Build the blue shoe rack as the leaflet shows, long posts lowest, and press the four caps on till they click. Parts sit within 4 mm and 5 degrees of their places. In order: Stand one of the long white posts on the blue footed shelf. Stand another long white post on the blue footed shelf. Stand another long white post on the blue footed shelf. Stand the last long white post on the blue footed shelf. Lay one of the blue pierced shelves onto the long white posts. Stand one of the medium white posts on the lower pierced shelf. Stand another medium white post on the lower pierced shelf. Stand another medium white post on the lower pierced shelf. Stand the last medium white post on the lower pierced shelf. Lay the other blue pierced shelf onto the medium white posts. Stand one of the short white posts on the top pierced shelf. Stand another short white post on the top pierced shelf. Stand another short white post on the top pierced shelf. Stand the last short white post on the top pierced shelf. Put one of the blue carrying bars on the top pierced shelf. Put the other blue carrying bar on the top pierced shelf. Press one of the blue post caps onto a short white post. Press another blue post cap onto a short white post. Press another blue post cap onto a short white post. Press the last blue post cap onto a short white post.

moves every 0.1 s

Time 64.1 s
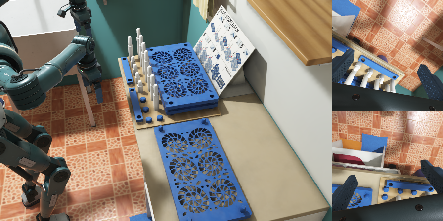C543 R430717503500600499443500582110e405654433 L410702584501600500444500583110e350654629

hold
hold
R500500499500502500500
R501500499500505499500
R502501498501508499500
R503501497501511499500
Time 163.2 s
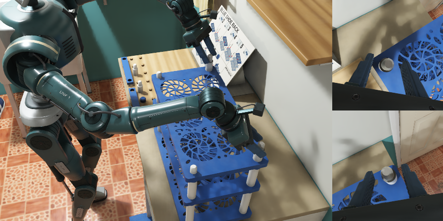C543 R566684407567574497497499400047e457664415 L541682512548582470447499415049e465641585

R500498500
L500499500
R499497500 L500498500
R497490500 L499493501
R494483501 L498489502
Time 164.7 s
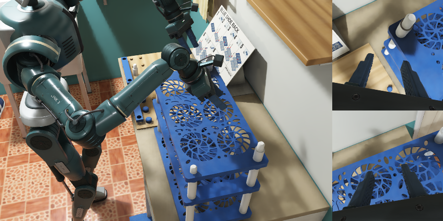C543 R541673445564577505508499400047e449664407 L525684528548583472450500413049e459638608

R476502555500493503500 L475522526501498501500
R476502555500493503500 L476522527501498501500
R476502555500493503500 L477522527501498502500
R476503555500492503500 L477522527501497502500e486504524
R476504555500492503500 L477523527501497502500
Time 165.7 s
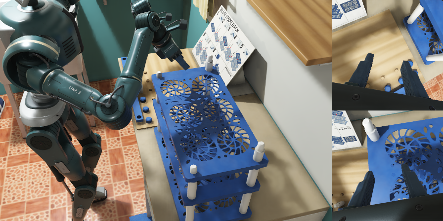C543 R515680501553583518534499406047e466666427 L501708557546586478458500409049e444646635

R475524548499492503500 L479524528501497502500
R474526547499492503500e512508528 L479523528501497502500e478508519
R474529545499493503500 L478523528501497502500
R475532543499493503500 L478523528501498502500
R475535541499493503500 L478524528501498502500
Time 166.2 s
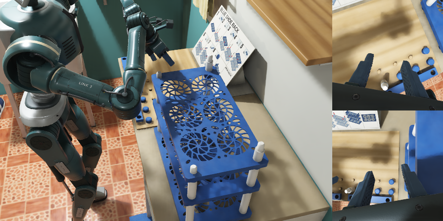C543 R502694525546586523546500411047e472672442 L490720571544588482463500407049e432652645

R475536539499493502500 L478523528501497502500
R476537537499493502500 L478523528
R476539536499493502500 L478522528501498501500
R476541535499493502500 L478522528501498502500
R476542534499493502500 L478522528500497502500e469505511
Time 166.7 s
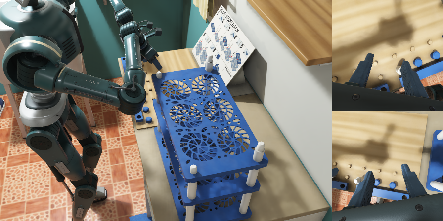C543 R489714545539588527557500418047e473682457 L478732586542589485467500406049e416658653

R477541533499494502500 L478522527500498502500
R477542533499495502500 L478522527501498501500
R477542533499495501500 L479522526501498501500
R477541533499495501500 L481520524
R479539531499495501500 L484518521500499501500
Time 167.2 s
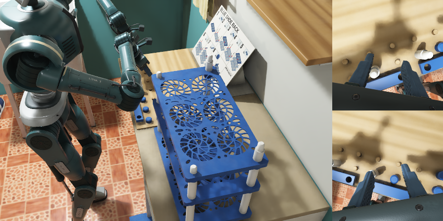C543 R476736563534590528565500424047e469692473 L468743600541590487470500405049e400661657

R481536528500496501500 L486516517
R484531522500497501500 L490515513500499501500
R488526517 L493514509
R494520510 L497511504
R497515504 L499509501
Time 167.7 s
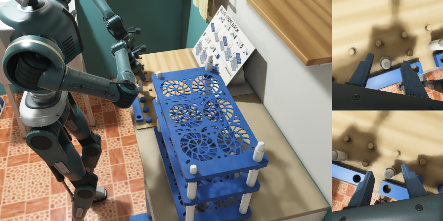C543 R469751574531591529568500427047e463699483 L463751606540591487471499404049e395662658

R500507500
hold
hold
R500501500 L499501500
R500508500500499501500 L499508499501500499500
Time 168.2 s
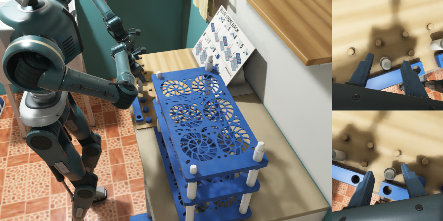C543 R469754574531590529568500427047e463700483 L463753606540591487471500404049e396662658

R499516499499499501483 L498515499501500499482e504507499
R499517499 L499517499500500499500
R500514500 L499515500
R500508500 L501508500
hold
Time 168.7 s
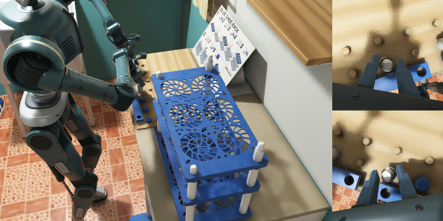C543 R469760573530591529569500427030e461702483 L463759605541590488471500404031e399665657

R500500500
R500500500500500500469 L499500500500500500470
hold
L500500500
hold
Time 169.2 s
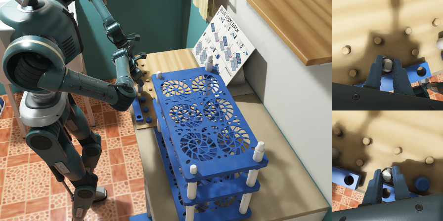C543 R469760573530591529569500427017e461702483 L462759605541590488471500404018e399665657

R500499500 L500499500
R500492500 L500495500
R500483500 L500490500
R500475497500501500500 L500484500
R501470492 L501480499
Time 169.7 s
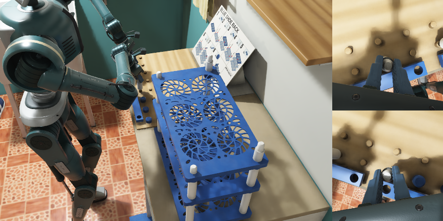C543 R469752573530591529568500427017e463700483 L462754605542590488471500404018e396664657

R503466480500502500500 L503478496
R504464468500503500500 L505479491
R505463460500504500500 L509479483
R505464458500505500500 L512478475
R505464457499506501500 L515478471
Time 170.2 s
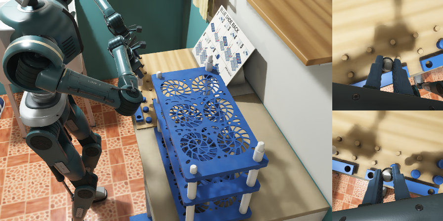C543 R471734555532591527563501423017e468694468 L466743597541590488471500404018e398663657

R506464457499506501500 L515479470e535497494
R506464457500506500500 L515479470e536497492
R506464457500506500500 L515479470e535497491
R505465457499507500500 L514479469e536495489
R505465457499507500500 L513478469e536493487
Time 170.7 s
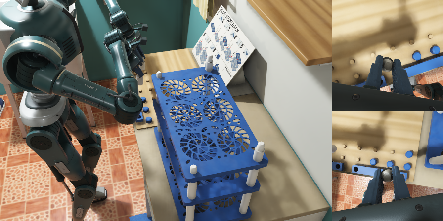C543 R474715532535591523554500416017e470685450 L474732581541590488471500404018e417662653

R506465456500508500500 L512478469
R507465455500508501500e495471462 L511477469
R508466455500508501500e492464458 L510476469
R508467454500508500500e487468458 L509476470
R509469454500508500500 L508477470
